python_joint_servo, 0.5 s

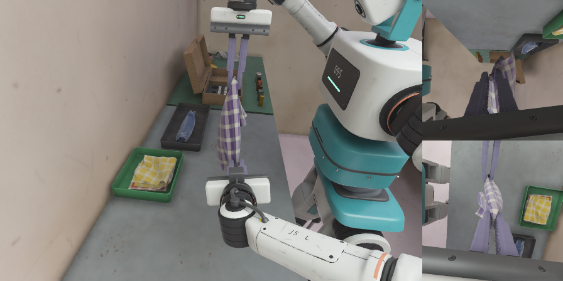R joints 126 6 -93 77 126 -94 -17, 406 45 392, -1 9 -100, 100 0 0, 10. L joints 97 74 -122 112 -13 47 85, 377 137 200, 0 -94 -34, 98 6 -17, 15. Torso joints 388. Base. Camera 408 623 624, 7 -81 -58, -99 -12 4
right.servo_j([2.192, 0.103, -1.619, 1.337, 2.202, -1.644, -0.303])
right.gripper.move(0.010)
left.servo_j([1.688, 1.297, -2.126, 1.950, -0.234, 0.826, 1.485])
left.gripper.move(0.015)
torso.move(0.388)
base.move(0.000, 0.000, 0.000)

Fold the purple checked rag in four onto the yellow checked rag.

right.gripper.move(0.006)
left.servo_j([1.689, 1.297, -2.127, 1.950, -0.235, 0.826, 1.486])
base.move(0.000, 0.000, 0.001)
